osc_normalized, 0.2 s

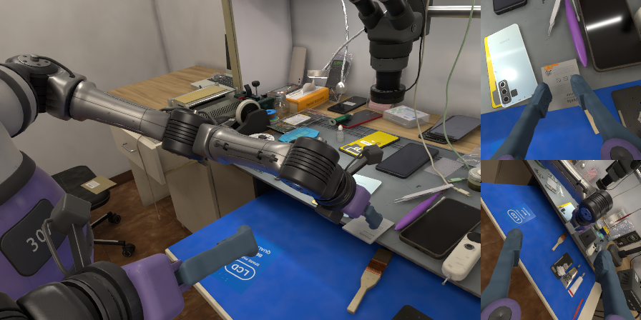R 473 -114 200, 30 86 -41, 90 -11 43, 100. L 686 158 39, 45 45 -77, 71 -71 0, 29. Camera 585 -378 455, -18 87 -47, 98 13 -13

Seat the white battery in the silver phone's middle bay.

[0.000, 0.000, 0.000, 0.000, 0.000, 0.000, -1.00, -0.033, -0.031, 0.002, -0.029, 0.023, -0.003, 0.42]
